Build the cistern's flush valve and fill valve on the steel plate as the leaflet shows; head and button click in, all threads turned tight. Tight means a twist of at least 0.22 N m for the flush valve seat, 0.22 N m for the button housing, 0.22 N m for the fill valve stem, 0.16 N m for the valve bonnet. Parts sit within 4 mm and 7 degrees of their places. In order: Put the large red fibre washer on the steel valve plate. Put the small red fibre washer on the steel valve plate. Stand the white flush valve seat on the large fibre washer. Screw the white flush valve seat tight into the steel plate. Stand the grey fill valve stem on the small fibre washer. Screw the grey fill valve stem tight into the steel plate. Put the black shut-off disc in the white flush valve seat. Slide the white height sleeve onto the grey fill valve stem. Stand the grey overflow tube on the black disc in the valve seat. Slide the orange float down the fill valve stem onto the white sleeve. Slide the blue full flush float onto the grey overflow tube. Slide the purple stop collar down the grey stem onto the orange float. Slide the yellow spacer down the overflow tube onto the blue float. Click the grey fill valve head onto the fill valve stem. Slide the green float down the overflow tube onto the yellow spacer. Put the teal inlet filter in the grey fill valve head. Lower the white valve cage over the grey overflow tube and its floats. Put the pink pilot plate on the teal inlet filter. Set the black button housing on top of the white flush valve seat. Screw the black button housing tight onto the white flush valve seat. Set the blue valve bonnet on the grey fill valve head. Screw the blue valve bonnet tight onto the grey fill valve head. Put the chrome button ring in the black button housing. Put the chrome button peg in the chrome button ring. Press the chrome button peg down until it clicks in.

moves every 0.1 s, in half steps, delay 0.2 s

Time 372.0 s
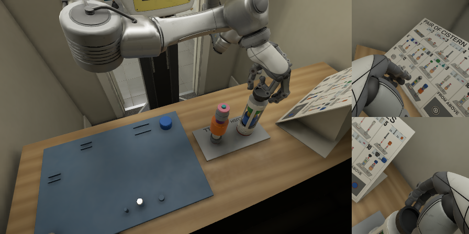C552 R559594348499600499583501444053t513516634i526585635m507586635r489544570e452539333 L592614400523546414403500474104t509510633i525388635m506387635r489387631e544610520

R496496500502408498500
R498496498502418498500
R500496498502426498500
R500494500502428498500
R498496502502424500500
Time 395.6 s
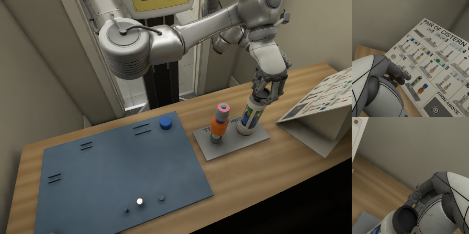C552 R558595347499600500525500403043t514520634i525580636m506579636r489546560e468554343 L592614400523546414403500474104t509510633i525388635m506387635r489387631e543610520

Rt500499500i499500500m500499500
Rt500497500i500502500m501500500
Rt499494500i500506500m501505500r500499502
Rt499497500i500506499m501505499r500499506
Rt500499500i500503499m501504499r500499506
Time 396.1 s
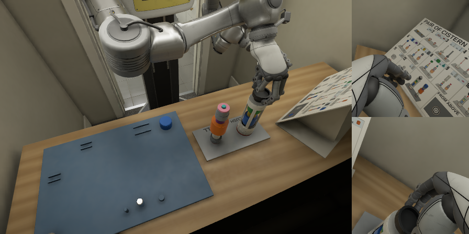C552 R559595347499600500525500403049t513517634i525583636m506583636r489546560e469552343 L592614400523546414403500474104t509510633i525388635m506387635r489387631e544610520

Rt500501500i500499499m500501499r500499506
R498498502500480498500m500499500r500499505e483480485
R498496502500456498500r500499504
R494496500500428500500
R494498500500406500500
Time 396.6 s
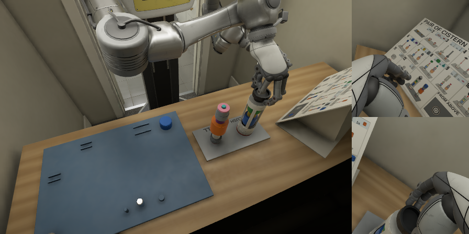C552 R559595348500600500534500406054t513515634i525586635m507587635r489544569e468551342 L592614400523546414403500474104t509510633i525388635m506387635r489387631e543610520

R496498500500396500500
R496498500502394498500
R498496500502396498500
R496496500502398498500
R498494500502406498500
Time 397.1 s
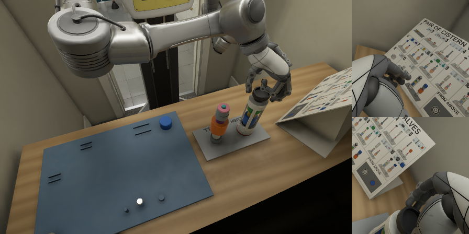C552 R559596348498600499596501471054t513516634i525586635m507586635r489544571e449542333 L592614400523546414403500474104t509510633i525388635m506387635r489387631e543610520

R498494498504416498500
R498496498502424498500
R498496500502426498500
R498496502502422498500
R498496502502414500500
